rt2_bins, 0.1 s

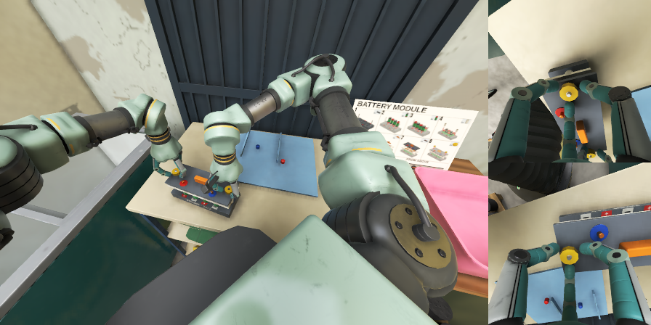R 365 -196 933, 0 0 -100, 99 -11 0, 37, tips 0 -27 146, 23 13 146, -23 13 147. L 547 -85 932, 0 0 -100, 72 -70 -1, 38, tips 0 27 146, 23 -14 146, -23 -14 146. Base. Head -37 47. Camera 90 -50 1394, 54 -41 -73, -60 -80 0

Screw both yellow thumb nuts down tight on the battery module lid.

0 128 128 128 128 128 124 204 128 128 128 128 128 128 128 128 128 128 128 128 128 129 124 209 128 128 128 128 128 128 127 127 128 128 128 128 128 128
